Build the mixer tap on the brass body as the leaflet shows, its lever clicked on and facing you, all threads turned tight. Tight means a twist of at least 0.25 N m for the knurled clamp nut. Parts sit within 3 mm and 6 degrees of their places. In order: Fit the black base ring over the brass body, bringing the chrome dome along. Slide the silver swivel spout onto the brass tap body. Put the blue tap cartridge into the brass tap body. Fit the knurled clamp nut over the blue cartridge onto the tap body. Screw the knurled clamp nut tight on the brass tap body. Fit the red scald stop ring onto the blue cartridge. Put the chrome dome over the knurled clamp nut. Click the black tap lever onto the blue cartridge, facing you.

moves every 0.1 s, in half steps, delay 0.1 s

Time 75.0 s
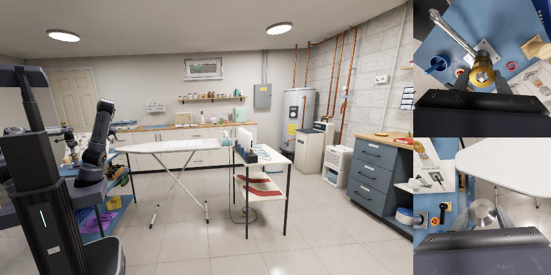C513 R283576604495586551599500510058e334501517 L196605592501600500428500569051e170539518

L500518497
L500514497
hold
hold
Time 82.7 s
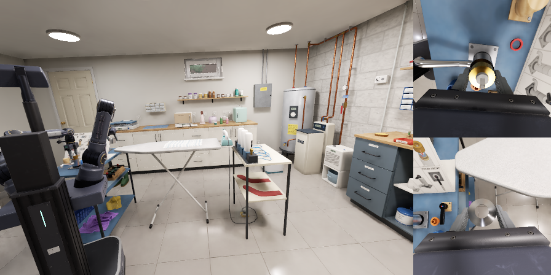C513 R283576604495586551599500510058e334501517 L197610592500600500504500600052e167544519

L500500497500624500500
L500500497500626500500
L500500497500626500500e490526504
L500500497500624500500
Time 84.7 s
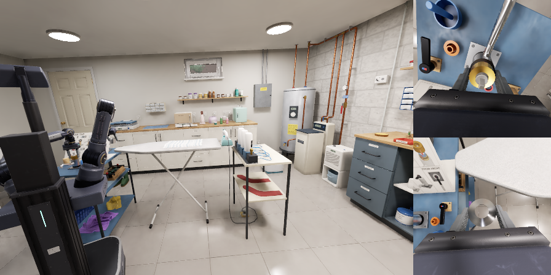C513 R283576604495586551599500510058e334501517 L197610591500600500402500482052e162560522

hold
hold
L499498499500498500510
L499498499500498500509
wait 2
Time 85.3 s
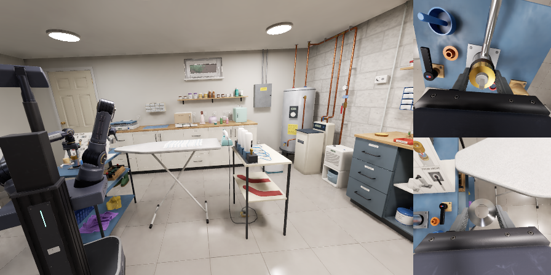C513 R283576604495586551599500510058e334501517 L197610591500600500401500486052e162560522

hold
hold
L501498499501496499500
L501500499501460499500e499506501
L501500499500412500500
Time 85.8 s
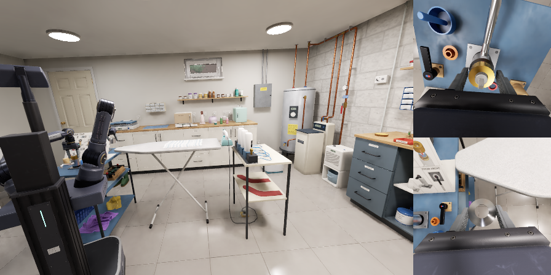C513 R283576604495586551599500510058e334501516 L196610592500600500401500485061e162560522

L501498499500384500500
L501496499500376500500
L500498497500376500500e501494499
L499498499500374500500
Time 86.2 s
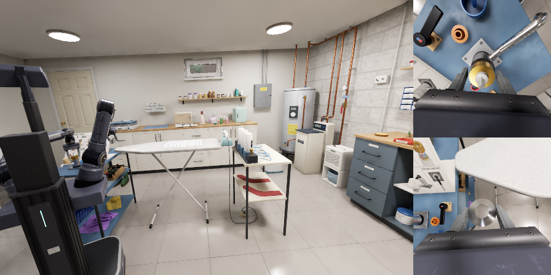C513 R283576604495586551599500510058e334501516 L197610592500600500447500415061e162558521

L499500499501378499500
L500498497501374499500
L500498497500374500500
L501498499500376500500
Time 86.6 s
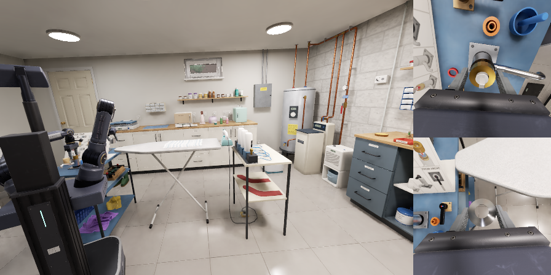C513 R283576604495586551599500510058e334501517 L196610591500600500522500402061e162556521

L501498499501374499500e503492500
L500498497501376499500
L500500497500376500500
L501498499500378500500
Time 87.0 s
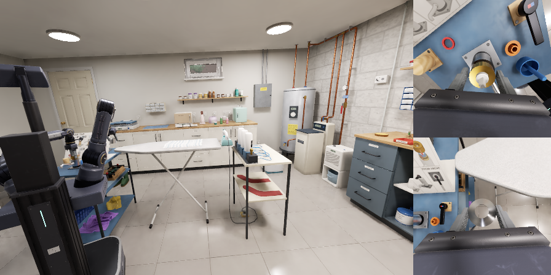C513 R283576604495586551599500510058e334501517 L196610592500600501590500456061e163554520

L501498499500376500500
L499498499501376499500
L500498497501374499500
L500498497500374500500e506488497
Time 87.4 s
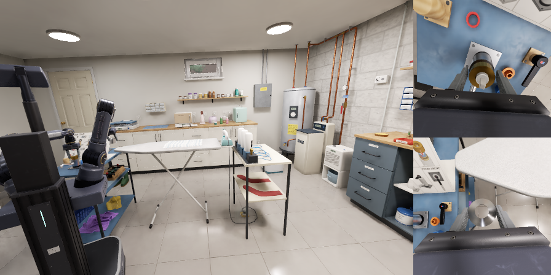C513 R283576604495586551599500510058e334501517 L196610592500600501586500552061e165548519

L500498497499374499500
L499498499499376499500
L499498499500376500500
L501500499500376500500
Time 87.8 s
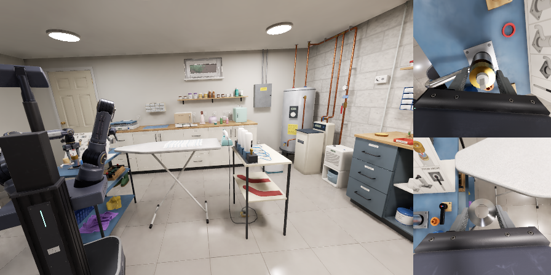C513 R283576604495586551599500510058e334501516 L196610592500600500512500599061e167545519

L500500497500378500500
L500498497500378500485e509486497
L500498497500414500500
L501498499500464500500
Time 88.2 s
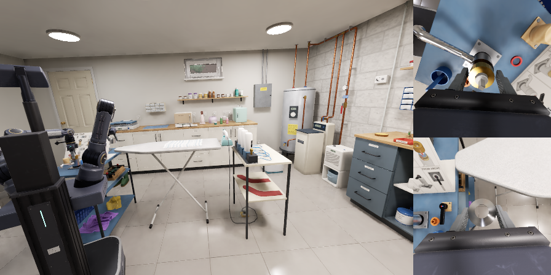C513 R283576604495586551599500510058e334501516 L196610592500600500439500579061e169542519

hold
hold
hold
L499498499500504500500
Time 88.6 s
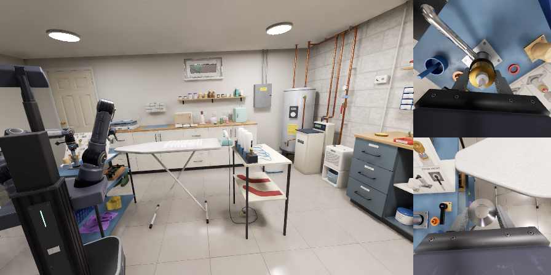C513 R283576604495586551599500510058e334501516 L197610592500600500427500568052e169542519

L499498499500540500500
L499498499500588500500
L499498499500618500500
L499498499500626500500
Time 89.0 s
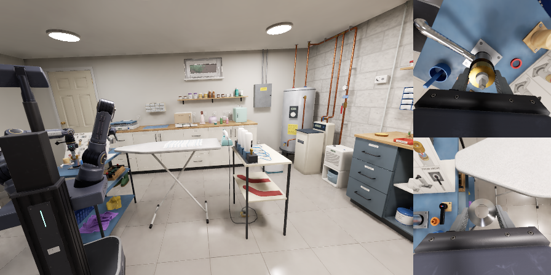C513 R283576604495586551599500510058e334501516 L197610592500600500450500587052e168543519

L499498499500626500500
L499498499500624500500
L499498499500622500500e487528504
L499498499500624500500
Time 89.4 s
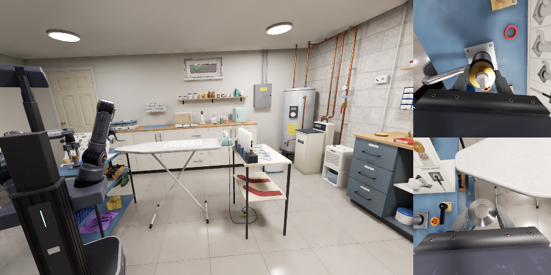C513 R283576604495586551599500510058e334501517 L197610592500600500537500593052e166546519

L499498499500626500500
L499498499501624501500
L499498499501624501500
L499498499500624500500
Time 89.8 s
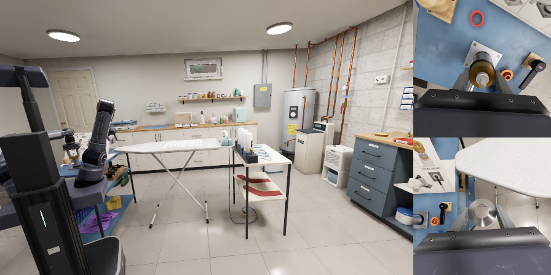C513 R283576604495586551599500510058e334501517 L197610592500600500596500529052e164551520

L499498499500624500500
L499498499500622500500
L499498499500624500500e494520503
L499498499500626500500
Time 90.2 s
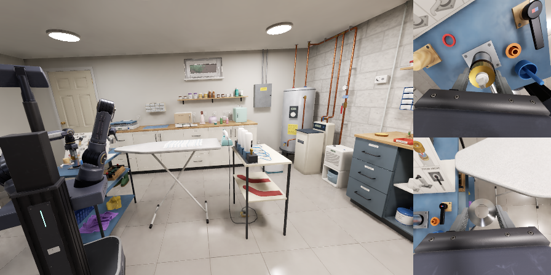C513 R283576604495586551599500510058e334501516 L197610592500600500583500444052e163553520

L499498499500624500500
L499498499501624501500
L499498499501626501500e497520506
L499498499501626501500
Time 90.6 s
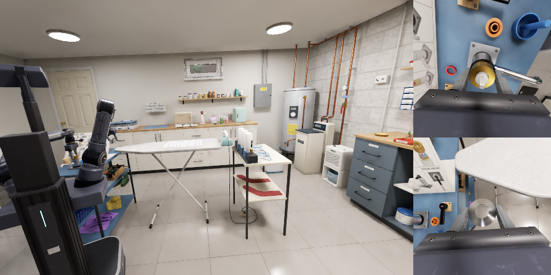C513 R283576604495586551599500510058e334501517 L197610592500600500496500400052e162558521

L499498499500624500500
L499498499500624500500
L499498499500626500500
L499498499500622500500
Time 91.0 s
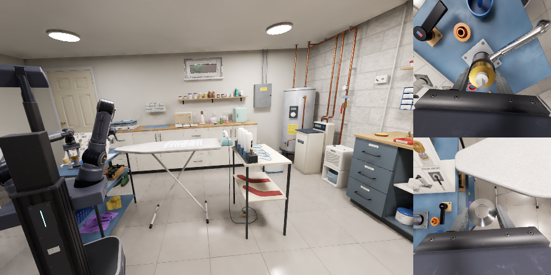C513 R283576604495586551599500510058e334501516 L197610592500600500427500432052e162560522

L499498499500584500500
L499498499500538500500
hold
hold
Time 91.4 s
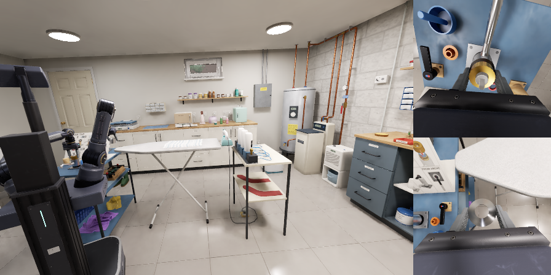C513 R283576604495586551599500510058e334501516 L197610592500600500401500486052e162561522

L500498497500500500500
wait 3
L500498497500500500510
L500498497500500500509
hold
hold
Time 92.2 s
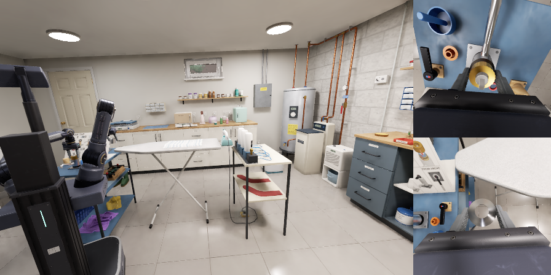C513 R283576604495586551599500510058e334501516 L197610592500600500401500486061e162561522

hold
L500500500501470499500
L500500500501422499500
L500498497500392500500
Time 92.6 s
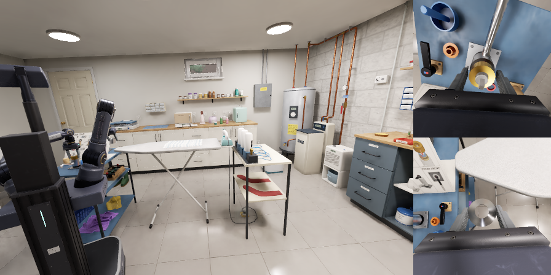C513 R283576604495586551599500510058e334501516 L196610592501600500408501461061e162560521

L500496497500382500500
L500498497500382500500e503492500
L500498497500382500500
L501500499500380500500
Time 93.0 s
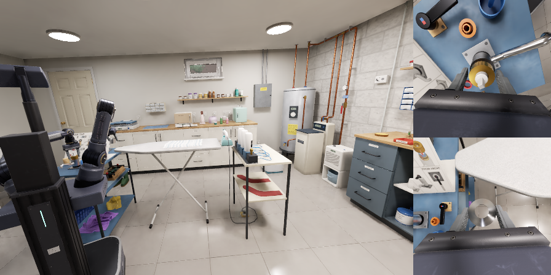C513 R283576604495586551599500510058e334501516 L197610591500600500459500409061e162558521

L500498500501382499500
L500498497501382499500e501492499
L500498497500378500500
L500498497500382500500
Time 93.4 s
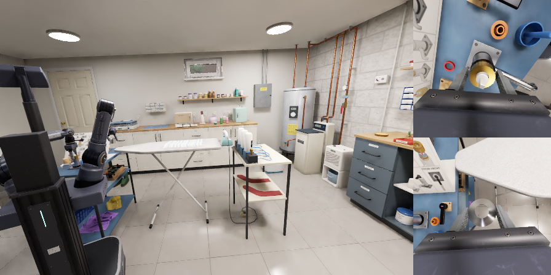C513 R283576604495586551599500510058e334501516 L197610591500600500544500410061e163555520

L501498499501382499500
L500498497501378499500
L499498499500380500485e504490499
L499498499500408500500
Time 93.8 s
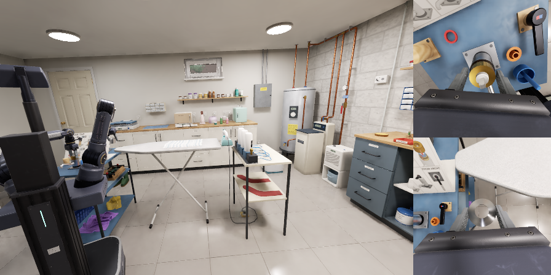C513 R283576604495586551599500510058e334501516 L196610591500600501597500474061e164552520

L501500499500456500500
L501498499500490500500
hold
hold
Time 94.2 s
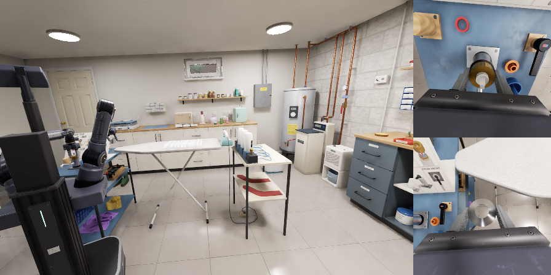C513 R283576604495586551599500510058e334501516 L197610592500600500600500504051e164551520

hold
L499498499500530500500
L499498499500574500500
L499498499500606500500
L499498499500614500500
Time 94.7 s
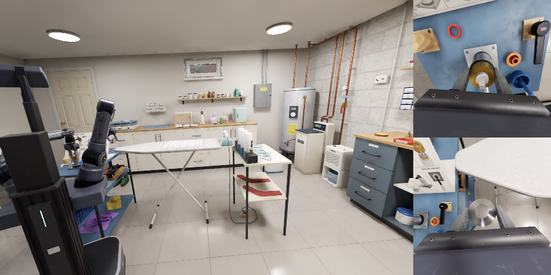C513 R283576604495586551599500510058e334501516 L197610592500600500596500470051e164552520

L499498499500616500500
L499498499500616500500
L499498499500616500500e494520503
L499498499501618501500
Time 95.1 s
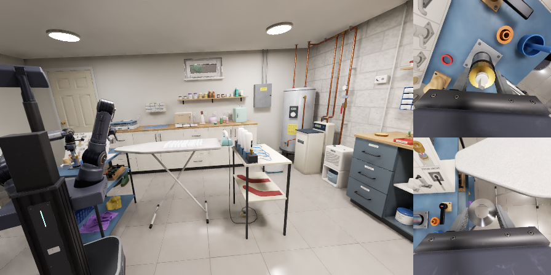C513 R283576604495586551599500510058e334501516 L197610592500600500542500409051e163554521

L499498499501616501500
L499498499501618501500
L499498499501614501500
L499498499500614500500
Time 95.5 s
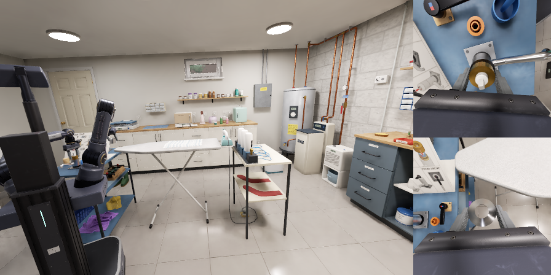C513 R283576604495586551599500510058e334501517 L197610592500600500461500408051e163557521

L499498499500604500500e498516504
L499498499500584500500
L499498499501558501500
hold
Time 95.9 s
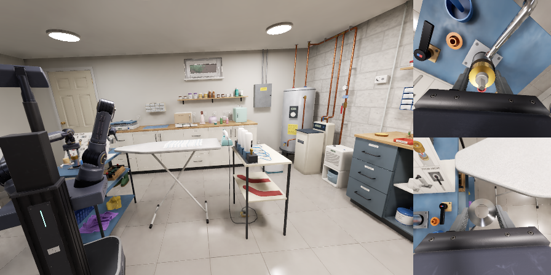C513 R283576604495586551599500510058e334501517 L197610592500600500412500453051e162560522

hold
L500498497500504500515
hold
hold
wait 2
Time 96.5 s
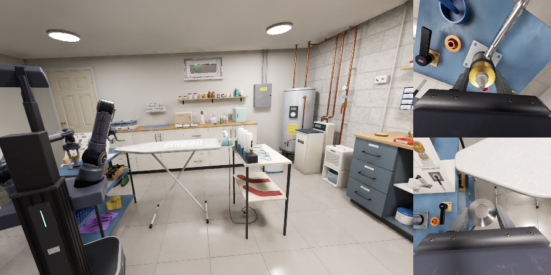C513 R283576604495586551599500510058e334501516 L197610592500600500409500458059e162560522

hold
hold
L500484497
L499462499
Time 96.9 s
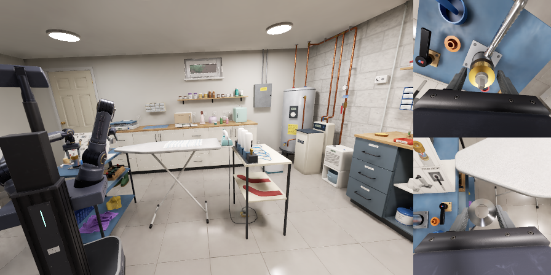C513 R283576604495586551599500510058e334501516 L197610592500600500409500458066e162560522

L497440503500492497500
L493426510499480496500
L488434517496456493500
L487454521492426488500
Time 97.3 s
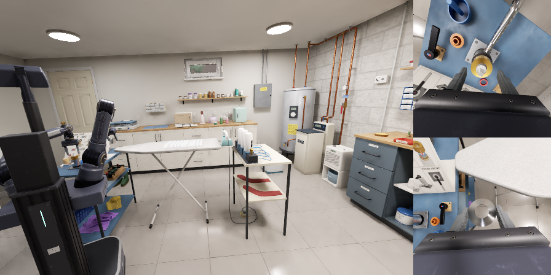C513 R283576604495586551599500510058e334501516 L195597593502600499414502450066e166553523

L484478524489406486500
L482492528489400483484
L479498531491400481500
L479500533492400483500
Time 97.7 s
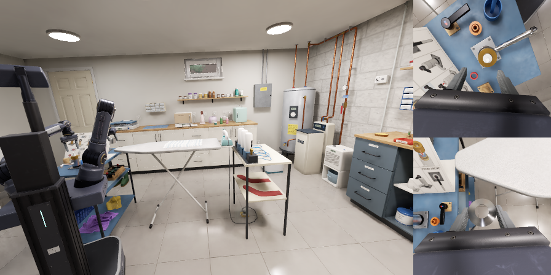C513 R283576604495586551599500510058e334501516 L192593598513599497455503411066e169553525

L478500538498400483500
L479500539506402483500
L475500540509400483500
L475502537510400482500e461510473
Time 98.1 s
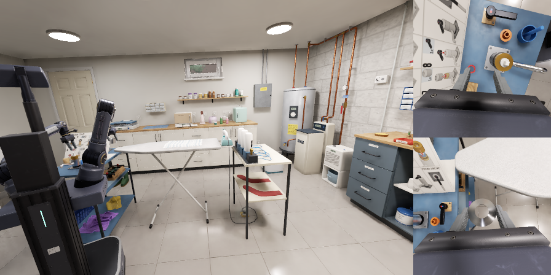C513 R283576604495586551599500510058e334501516 L187594607525596512534502406050e167555524

L476514536510402485500
L479528531509412486500
L484556524507436490500
L490584512
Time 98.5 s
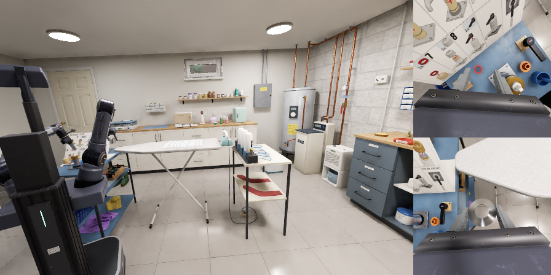C513 R283576604495586551599500510058e334501516 L183598615520592533585500448050e160558519

L496598504501494499500
L497596500
L500574497
L500554497
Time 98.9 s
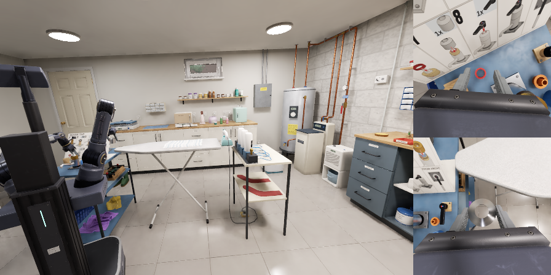C513 R283576604495586551599500510058e334501516 L181618616519592535589500454050e157567518

L501530499
hold
hold
hold
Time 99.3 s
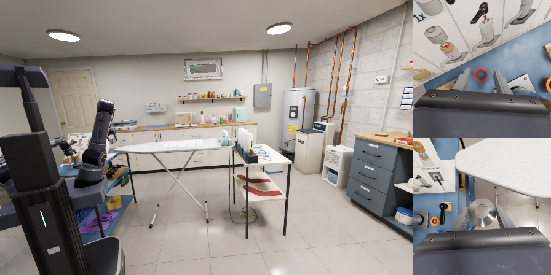C513 R283576604495586551599500510058e334501516 L182624616519592535588500453050e156569518

L499514499500498500500
L497530497500496500500
L497534497
L499528496
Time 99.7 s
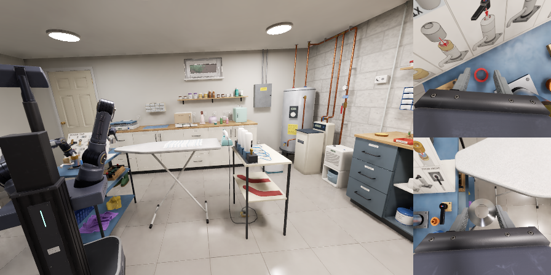C513 R283576604495586551599500510058e334501516 L181627616518592536589500455050e156570518

L501516499
L501504499
hold
L500498497500500500480
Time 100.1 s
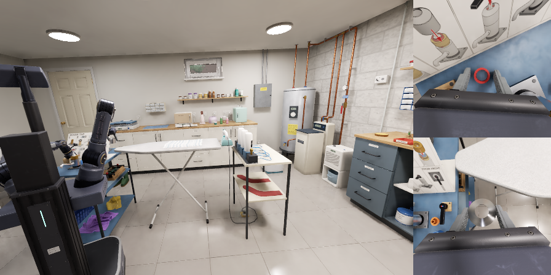C513 R283576604495586551599500510058e334501516 L181631616518592536589500455050e156572518

hold
hold
hold
hold
hold
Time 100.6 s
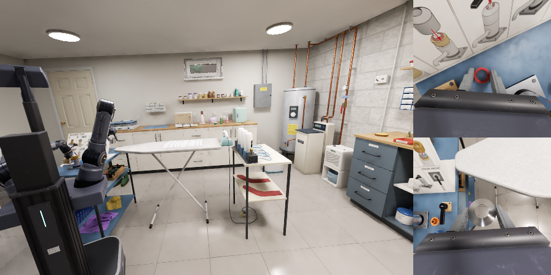C513 R283576604495586551599500510058e334501516 L181631616518592536589500455034e156572518

L501494499
L501476499
L501452499
L500426497
L502406496
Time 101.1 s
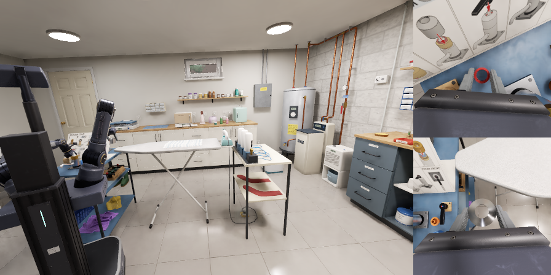C513 R283576604495586551599500510058e334501516 L181625616518592536589500455034e156568518

L506394492
L512396483500498500500
L518416472500486500500
L524436464500476500500
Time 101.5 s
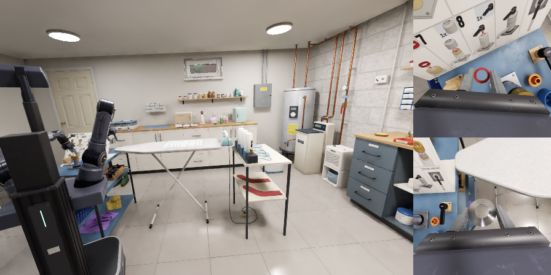C513 R283576604495586551599500510058e334501516 L182606614518592536589500455034e157559517

L527454458500468500500e491458467
L531464454500464500500
L535472447500462500500
L538476444499462499500
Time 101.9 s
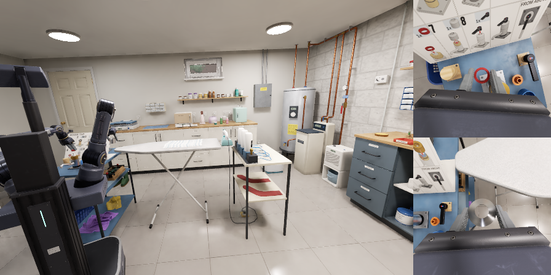C513 R283576604495586551599500510058e334501516 L188595606510592539597500476034e156549510

L537480446499464499500
L530486453500468500500
L522502465500478500500
L513516479500488500500
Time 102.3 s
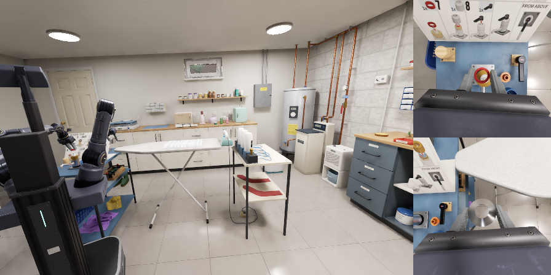C513 R283576604495586551599500510058e334501517 L195591596499592540600500501034e157539504

L507516490
hold
hold
hold
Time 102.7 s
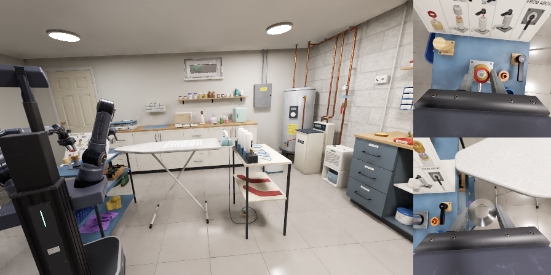C513 R283576604495586551599500510058e334501517 L197594593497592540600500507034e157538503

L501510499
L501520499
L500526500
L500524500
L500524497
